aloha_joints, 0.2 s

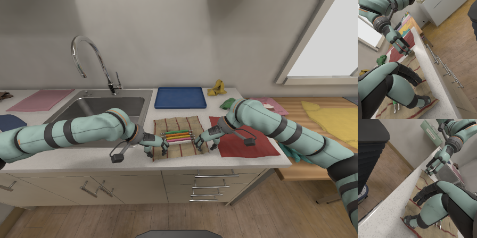R joints 58 56 -41 115 120 -85 -4, 421 -108 954, -1 0 -100, -1 100 0, 35, tips 13 16 105, 18 63 106, 3 63 105. L joints 68 64 -58 127 100 -65 20, 396 83 954, 0 0 -100, -28 96 0, 33, tips 13 -18 105, 18 -61 106, 4 -64 105. Torso joints 233. Base. Head 0 35. Camera 154 0 1363, 73 0 -68, 0 -100 0
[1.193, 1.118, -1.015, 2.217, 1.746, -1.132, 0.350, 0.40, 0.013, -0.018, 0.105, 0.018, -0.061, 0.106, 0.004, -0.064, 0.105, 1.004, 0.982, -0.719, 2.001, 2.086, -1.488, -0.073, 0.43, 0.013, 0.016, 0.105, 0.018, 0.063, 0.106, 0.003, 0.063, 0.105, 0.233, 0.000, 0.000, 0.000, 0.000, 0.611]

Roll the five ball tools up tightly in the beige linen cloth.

[1.185, 1.115, -1.019, 2.217, 1.728, -1.127, 0.359, 0.33, 0.013, -0.021, 0.105, 0.018, -0.058, 0.106, 0.004, -0.061, 0.105, 0.989, 0.982, -0.718, 2.009, 2.064, -1.477, -0.077, 0.35, 0.013, 0.019, 0.104, 0.018, 0.059, 0.106, 0.003, 0.060, 0.105, 0.233, 0.000, 0.000, 0.000, 0.001, 0.611]
